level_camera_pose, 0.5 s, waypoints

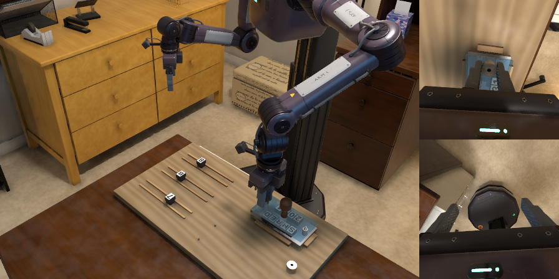R -140 764 1404, 0 100 0, -1 0 100, 110. L 160 823 826, 0 100 0, 65 0 76, 25. Base. Camera 1656, 0 60 80, 100 -1 0
R465691601500600500499500600110 L540706457500600500565500576025 B500500500

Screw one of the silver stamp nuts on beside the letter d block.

L540706457500600500571500570035
